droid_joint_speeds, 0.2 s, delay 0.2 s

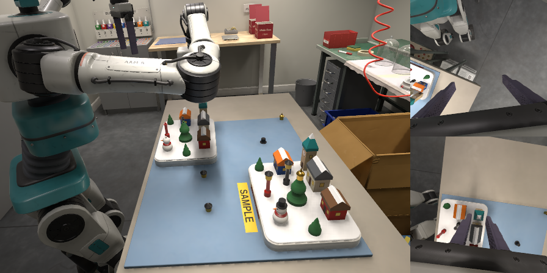R joints 80 36 -67 100 -96 101 5, 479 -136 140, 7 10 -99, 84 -54 0, 38. L joints 131 53 -105 113 -61 98 -121, 373 235 264, 0 0 -100, 0 100 0, 128. Torso joints 371. Base. Camera 42 -856 473, 45 74 -51, 83 -55 -6

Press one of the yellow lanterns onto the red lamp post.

[-0.04, 0.68, 0.15, 0.48, 0.24, 0.12, -0.07, 0.74, -0.01, 0.00, -0.01, 0.00, -0.01, -0.01, -0.01, 0.00, 0.003, 0.000, 0.000, 0.00]
